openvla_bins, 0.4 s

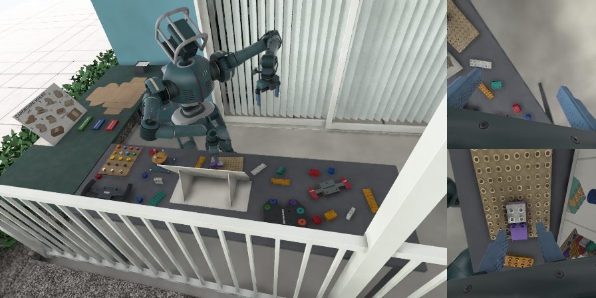R -39 48 1435, 13 69 71, 4 71 -70, 42. L 232 -262 1328, 11 70 70, 84 -45 31, 110. Base. Camera 1129, -13 -69 -71

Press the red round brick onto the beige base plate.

90 118 98 120 88 88 106 128 128 128 128 128 128 255 128 128 128
